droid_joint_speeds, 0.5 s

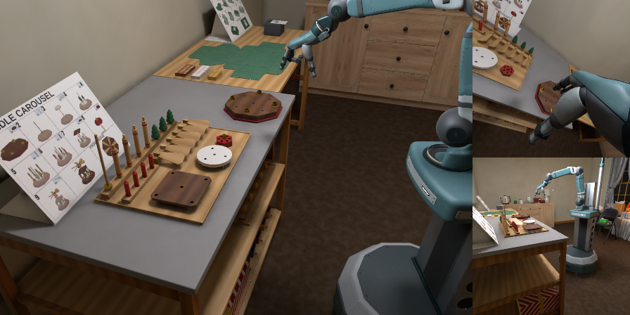R joints 33 1 106 36 1, 490 -263 1022, 1 1 -100, 83 -56 0, 72, tips 15 -12 123, 16 105 124, 6 44 75. Torso joints 474. Base. Camera 667 944 1486, 2 -83 -56, -100 -2 -1

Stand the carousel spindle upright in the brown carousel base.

[0.00, 0.00, 0.00, 0.00, 0.00, 0.25, 0.000, 0.000, 0.000, 0.000, 0.000, 0.000, 0.000, 0.000, 0.000, 0.000, 0.066, 0.001, 0.015]
